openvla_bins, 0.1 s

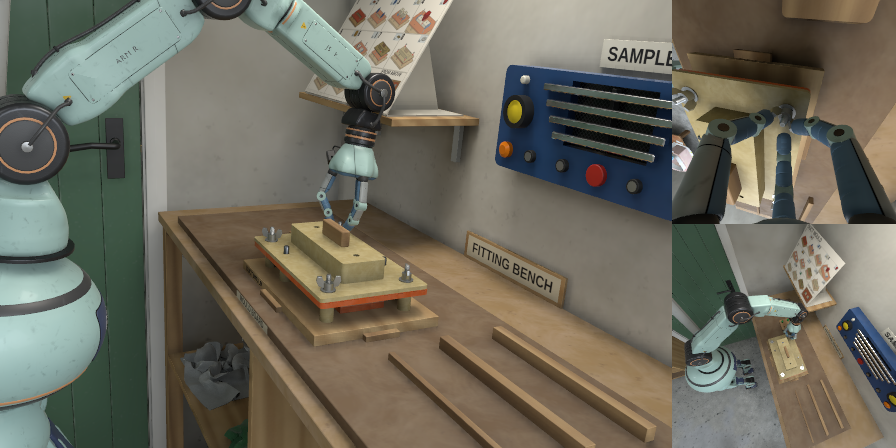R 13 -5 1275, -20 97 12, 98 19 6, 21, tips 0 -22 148, 9 13 145, -16 9 147. Base. Camera 475, 6 -96 -29

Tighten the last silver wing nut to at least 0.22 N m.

124 117 133 127 140 128 58 128 128 128 130 129 129 127 128 128 128 128 128
